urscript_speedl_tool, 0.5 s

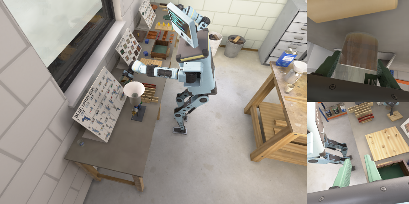R 218 914 1643, -23 67 -70, -95 -1 31, 30. L -298 1231 1178, -53 60 -60, 75 0 -66, 74. Base. Camera 2079, 0 79 61, 100 -1 0

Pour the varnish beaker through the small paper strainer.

speedl(in_tool([0.000, 0.000, 0.000, 0.00, 0.00, 0.00]), a=5) # right
rq_move(186) # right
speedl(in_tool([-0.099, 0.000, -0.073, 0.18, 0.00, 0.13]), a=5) # left
rq_move(96) # left
set_base([0.000, 0.000, 0.000])
